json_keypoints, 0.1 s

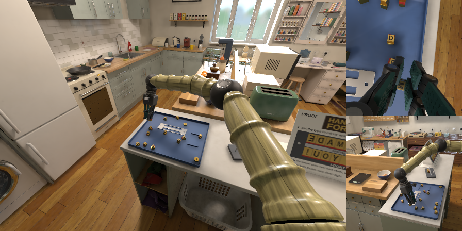R 861 163 977, -31 17 -93, 49 87 0, 13. Base. Camera 138 0 1506, 81 -1 -59, -1 -100 0
{"arm": {"points": [898.2, 142.0, 1089.4, 852.5, 148.3, 977.3, 868.9, 177.4, 977.3]}, "base": [0.0, 0.0, 0.000]}

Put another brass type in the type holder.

{"arm": {"points": [884.9, 105.7, 1094.1, 841.0, 116.8, 982.0, 856.5, 140.8, 982.0]}, "base": [0.1, 0.0, 0.000]}
